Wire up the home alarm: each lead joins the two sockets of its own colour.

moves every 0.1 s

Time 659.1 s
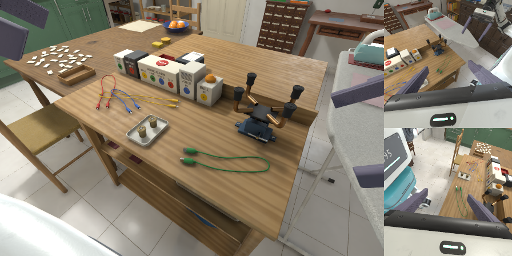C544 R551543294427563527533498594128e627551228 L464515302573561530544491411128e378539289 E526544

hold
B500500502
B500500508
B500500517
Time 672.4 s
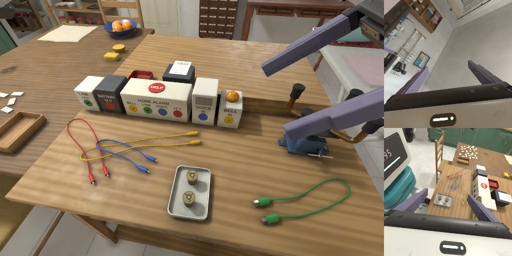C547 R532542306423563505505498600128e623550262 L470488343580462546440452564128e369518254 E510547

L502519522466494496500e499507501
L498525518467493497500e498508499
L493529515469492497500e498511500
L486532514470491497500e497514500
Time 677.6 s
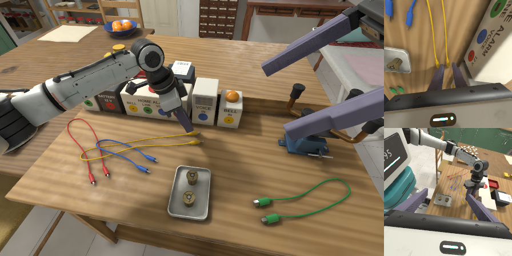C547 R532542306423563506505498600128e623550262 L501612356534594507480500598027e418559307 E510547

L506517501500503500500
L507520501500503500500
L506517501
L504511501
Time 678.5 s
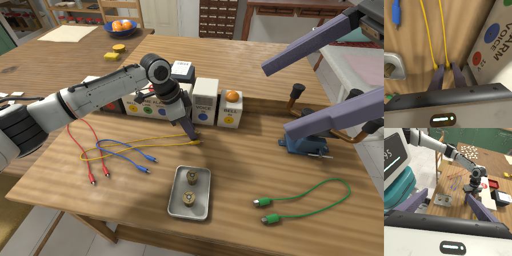C547 R532542306423563505505498600128e623550262 L503621357534594506483500599027e421563307 E510547

hold
hold
hold
L500503500
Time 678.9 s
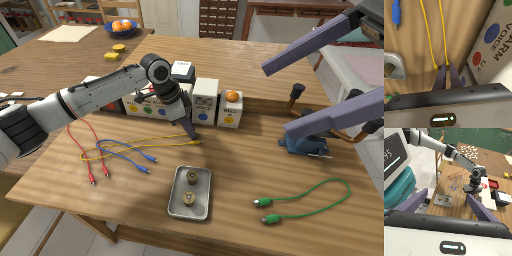C547 R532542306423563505505498600128e623550262 L503621357534594506483500599012e421563307 E510547

L500505500
hold
L500505500
hold
hold
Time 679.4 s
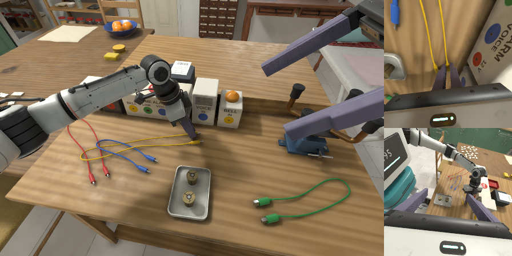C547 R532542306423563506505498600128e623550263 L503621357534594506483500599012e421564307 E510547

L500496500500500500494
L499486500500497500494
L495471502500489500494
L487463502500480500500
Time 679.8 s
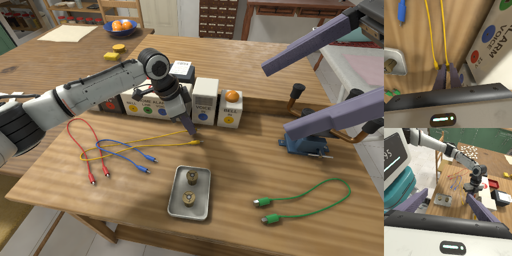C547 R532542306423563505505498600128e623550262 L503615357533594509476500597011e419561307 E510547

L470471503500475500500
L455484503499473500500
L448493503499473500500
L447497503499475500500e464495481
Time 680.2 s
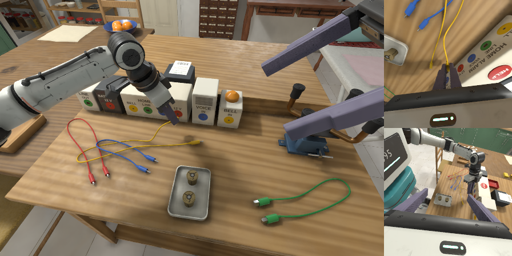C547 R532542306423563505505498600128e623550262 L485606358528594521440500580011e406558302 E510547

L447498503500476500500e465491480
L447499503500475501500e468493479
L446501503499475501500
L448503505499475500500
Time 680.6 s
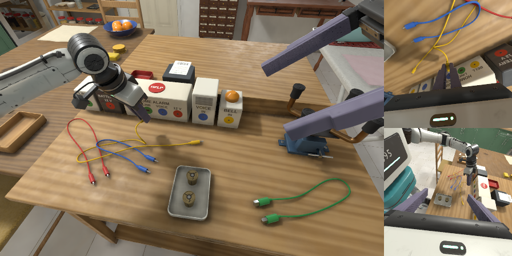C547 R532542306423563505505498600128e623550262 L465606359519594529417500556011e392555293 E510547

L454509513500474500500
L464516519500475500500
L480517519500483501500
L494513514500491501500
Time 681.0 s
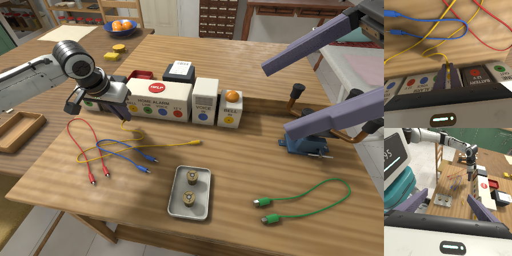C547 R532542306423563506505498600128e623550262 L446611366507594533402500520011e389556290 E510547

L501507508
hold
hold
hold
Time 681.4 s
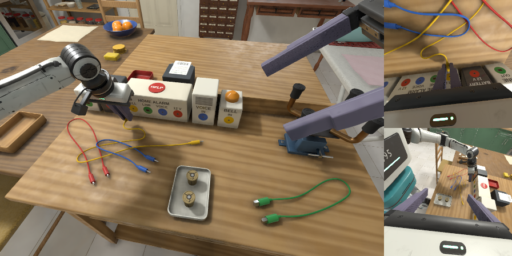C547 R532542306423563506505498600128e623550262 L446613368506594534401500517011e391557291 E510547

L501499505
L502499510
L503499512
L503500512
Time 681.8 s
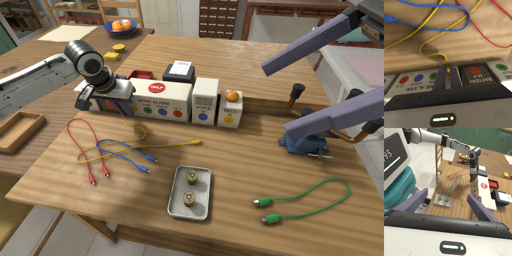C547 R532542306423563505505498600128e623550262 L447613372506594533402500517011e393558293 E510547

L502500511
L501500509
hold
hold
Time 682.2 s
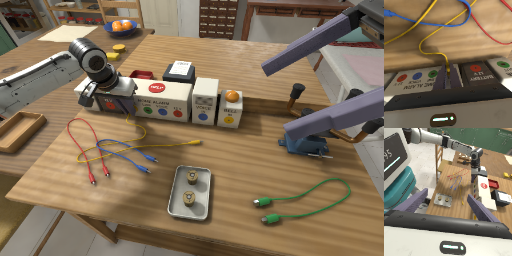C547 R532542306423563506505498600128e623550263 L448613375506594533402500517011e396558295 E510547

hold
L501500507
L502500511
L502500512
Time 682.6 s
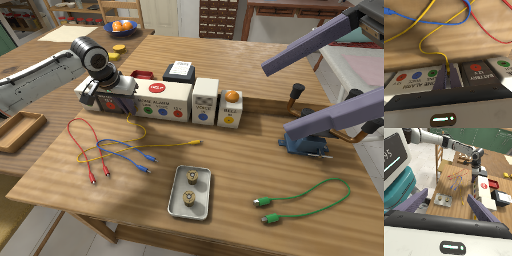C547 R532542306423563506505498600128e623550263 L448613376505595532402500517011e397558297 E510547

L502500512
hold
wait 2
L501500507
L501500504
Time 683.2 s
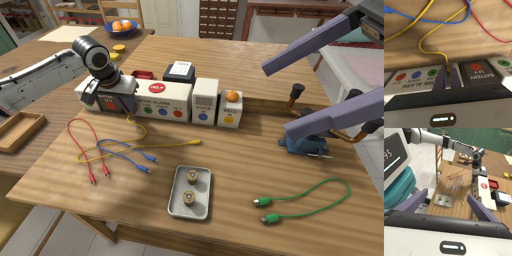C547 R532542306423563506505498600128e623550263 L448613376505595532401500517011e398558297 E510547

L500500501503500499500
L500500499
hold
hold
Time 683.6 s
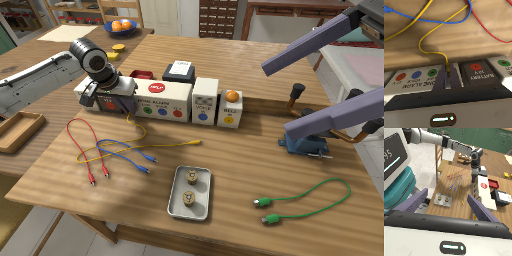C547 R532542306423563505505498600128e623550262 L448613376506594534401500517011e396558295 E510547

L500499499500500500514
hold
hold
hold
hold
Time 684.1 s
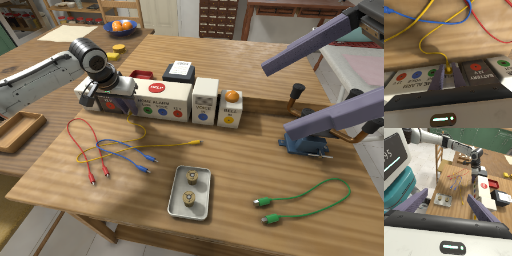C547 R532542306423563505505498600128e623550262 L448613376506594534401500517025e396558295 E510547

hold
hold
R499499498499500501500
R496496496498499503500
R494493494497499505500e502501497
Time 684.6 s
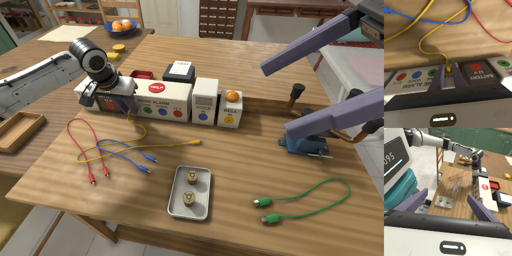C547 R531541305421562504505499600128e623550263 L448613376506594534401500517025e396558295 E510547

R492490492496499508500e503502495
R490487489495499510500e504502494
R488483486493498512500e504503494
R488478485492498514500e504504493
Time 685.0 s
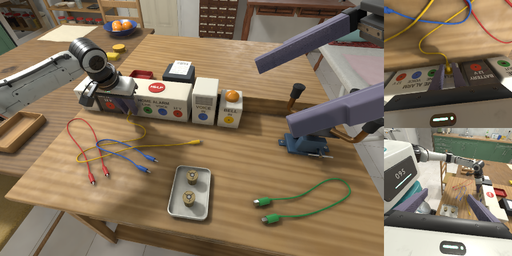C547 R526534299412547497502510600128e624551260 L448613376506594534401500517025e396558295 E510547

R489474484490499516500e504504492
R490469484488499518500e505505490
R492465485486499520500e505504490
R494460487483500522500e505506489
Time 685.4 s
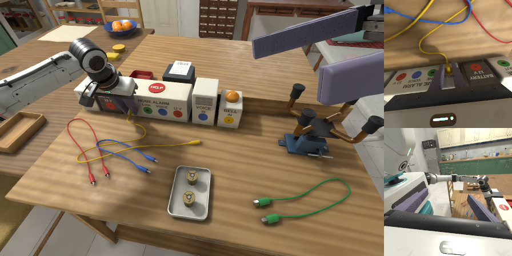C547 R522520292403520489495529596128e627553256 L448613376506594534401500517025e396558295 E510547

R499456491481500523500e505506488
R504453496479501524500e506505486
R509453502476502524500e505505487
R514454509474502524500e506505486
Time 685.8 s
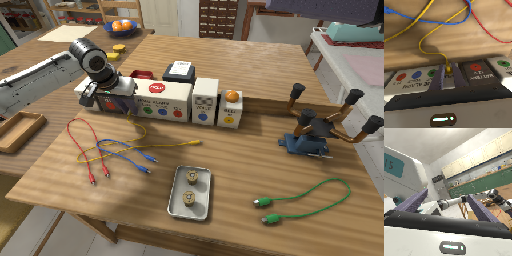C547 R525499292402481491482556581128e629555251 L448613376506594534401500517025e396558295 E510547

R520456517471503525500e506504484
R525461526468503525500e506504483
R529469535466504524500e506503483
R532480542464504523500e506502483 L500501500
